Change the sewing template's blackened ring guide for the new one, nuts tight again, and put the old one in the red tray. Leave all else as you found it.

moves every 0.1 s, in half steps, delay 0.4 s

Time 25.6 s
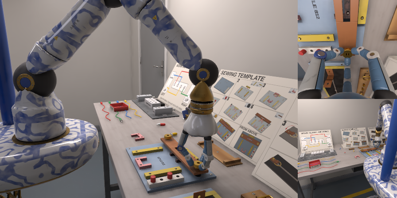C513 R532577389500600500599500489022t500481646i516511646m484510646e474460403

R497500500502386501500
R497498500502386501500
R497498500500386500500
R497500500500384500500
R498500499500384500500
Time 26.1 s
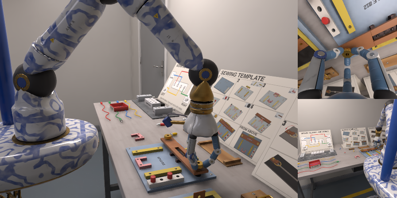C513 R532577389500600500555500583022t500481646i515510646m484509646e472460394

R498500499502386501500
R498500499500390500500i488488492m515494493
R498500499500404500500
R498498499500426500500t500509496i490491494m511495494
R498500499500456500500t500503499i496497499m504498499
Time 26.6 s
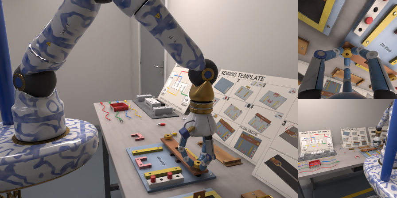C513 R532577389500600500452500588022t500480646i515510646m484508646e471461384

R498500499500488500500t500499500i500501500m499500500
R500500500500526500500t500499500i501501500m499501500
R500500500500558500500t500499500i502501500m499501500
R500500500500588500500t500498500i502501500m498501500
R500500500500606500500t500497500i503502500m497501500
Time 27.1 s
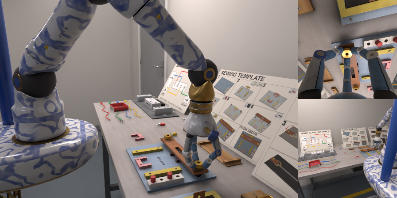C513 R532577389500600500408500538023t500479646i516510646m483508646e470463377

R501500498500614500500t500498499
R500498500500616500500i502501500
R500498500500616500500t500499500i502501500m499501500
R500500500500614500500i502500500m499501500
R500500500499614502500
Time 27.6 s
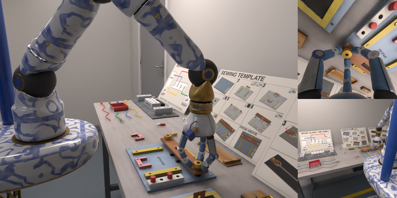C513 R532577389500600500456500590030t500476647i519512646m480511646e470462383

R500500500499614502500m499501500
R500498500500616500500
R500498500498616499500
R500500500500614500500
R500500500500614500500
